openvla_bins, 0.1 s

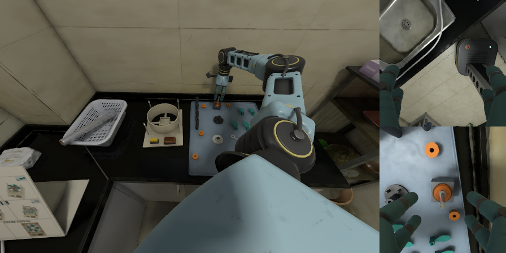R 178 -196 780, 0 62 78, 22 -76 61, 64, tips 19 -41 131, 19 40 131, -19 40 131, -19 -40 131. L -396 360 55, 0 63 78, 67 -58 46, 112, tips 19 66 131, 19 -66 131, -19 -66 131, -19 66 131. Base. Head -48 51. Camera 598, 0 -62 -78

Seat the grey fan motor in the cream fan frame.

128 129 129 128 129 129 147 128 128 128 128 128 128 128 128 128 128 128 128 128 128 128 128 128 128 255 128 128 128 128 128 128 128 128 128 128 128 128 128 128 128 128 128
